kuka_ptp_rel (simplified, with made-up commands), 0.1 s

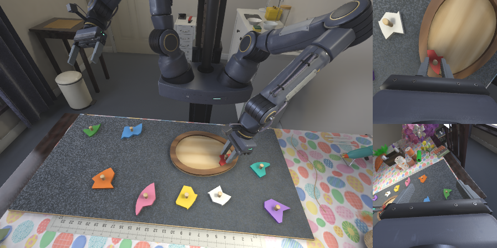R joints 47 -19 -24 132 67 45 77, 290 -458 294, 85 -9 -52, -25 -94 -25, 110. L joints 18 52 31 106 -59 33 -15, 475 92 45, 12 -27 -95, -92 -40 0, 30. Torso joints 500. Base. Camera 870 -42 593, -71 -4 -71, -8 100 3

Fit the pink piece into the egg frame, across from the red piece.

L: PTP_REL {A1 -0.03, A2 -0.96, A3 0.97, A4 -0.05, A5 1.22, A6 1.13, A7 -0.53}
